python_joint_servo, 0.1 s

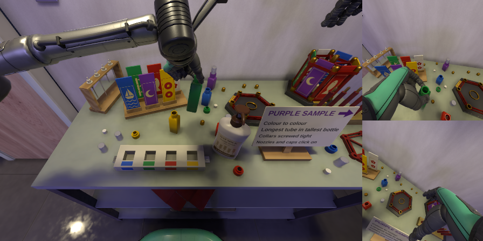R joints 120 76 -76 107 86 -91 31, 482 -341 1174, 0 1 -100, 100 -1 0, 96, tips 15 -12 123, 21 106 124, 4 106 125, -13 107 122, -28 104 102. L joints 101 27 -82 111 55 -87 126, 520 -46 1039, 19 -50 -84, -85 -51 11, 8, tips 15 -30 124, 16 -61 125, 7 -45 63, -10 -42 56, -22 -42 51. Torso joints 227. Base. Head 0 40. Camera 146 0 1275, 66 0 -75, 0 -100 0
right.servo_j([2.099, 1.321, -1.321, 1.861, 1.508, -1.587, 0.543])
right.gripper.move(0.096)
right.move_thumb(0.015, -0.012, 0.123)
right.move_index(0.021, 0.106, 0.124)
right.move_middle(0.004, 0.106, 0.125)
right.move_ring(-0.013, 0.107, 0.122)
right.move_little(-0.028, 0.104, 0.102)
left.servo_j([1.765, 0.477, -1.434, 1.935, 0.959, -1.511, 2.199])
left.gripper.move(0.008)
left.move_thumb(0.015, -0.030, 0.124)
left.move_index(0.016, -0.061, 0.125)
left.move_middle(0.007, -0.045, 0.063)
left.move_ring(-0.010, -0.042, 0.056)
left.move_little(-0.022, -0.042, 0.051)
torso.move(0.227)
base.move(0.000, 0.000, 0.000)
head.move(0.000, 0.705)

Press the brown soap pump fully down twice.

right.servo_j([2.096, 1.322, -1.323, 1.863, 1.507, -1.584, 0.543])
left.servo_j([1.717, 0.474, -1.486, 1.957, 0.903, -1.487, 2.243])
left.gripper.move(0.000)
left.move_thumb(0.018, -0.047, 0.119)
left.move_index(0.018, -0.044, 0.119)
left.move_middle(0.007, -0.044, 0.063)
left.move_ring(-0.010, -0.043, 0.055)
torso.move(0.228)
